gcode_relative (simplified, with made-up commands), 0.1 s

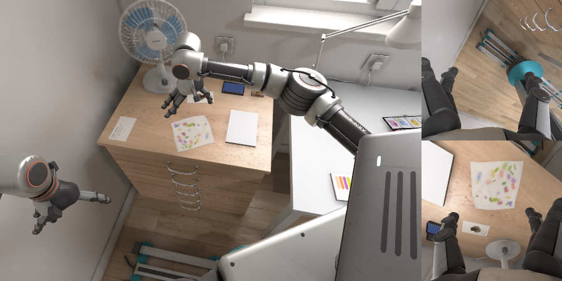R 661 72 149, 0 0 -100, -4 100 0, 126, tips 0 -73 145, 23 103 129, 0 71 147, -23 103 129. L 398 486 137, 0 0 -100, 4 -100 0, 126, tips 0 73 145, 23 -102 129, 0 -71 147, -23 -102 129. Base. Camera 103 203 754, 53 -20 -83, -34 -94 1

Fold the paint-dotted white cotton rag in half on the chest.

T1 G91 G1 X-4.9 Y-2.1 Z-0.7 A0.0 B-0.1 C3.7 S106.0
T1 M100 (thumb) 0.0 1.8 -0.2
T1 M100 (middle) 0.0 -3.0 -0.3
T2 G91 G1 X11.4 Y-19.6 Z-0.4 A0.0 B-0.1 C3.7 S105.5
T2 M100 (thumb) 0.0 -1.8 0.3
T2 M100 (middle) 0.0 2.7 0.2
